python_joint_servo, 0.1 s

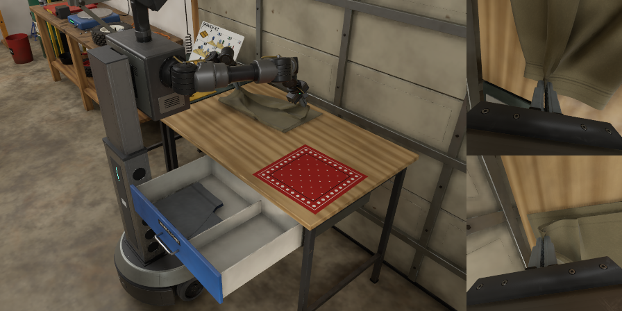R joints 88 25 -109 68 -48 -18 40, 748 -249 242, 54 0 -84, -84 -3 -54, 3. L joints 37 -9 7 81 -51 -104 -42, 652 164 221, 33 0 -95, -94 -2 -33, 5. Torso joints 757. Base. Camera -678 -1527 1226, 50 66 -56, 79 -62 -3
right.servo_j([1.535, 0.433, -1.894, 1.189, -0.829, -0.306, 0.703])
right.gripper.move(0.003)
left.servo_j([0.651, -0.158, 0.114, 1.418, -0.882, -1.807, -0.737])
left.gripper.move(0.005)
torso.move(0.757)
base.move(0.000, 0.000, 0.000)

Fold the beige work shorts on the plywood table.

right.servo_j([1.535, 0.433, -1.894, 1.191, -0.830, -0.309, 0.704])
right.gripper.move(0.000)
left.servo_j([0.652, -0.160, 0.115, 1.422, -0.878, -1.812, -0.742])
left.gripper.move(0.004)
torso.move(0.756)
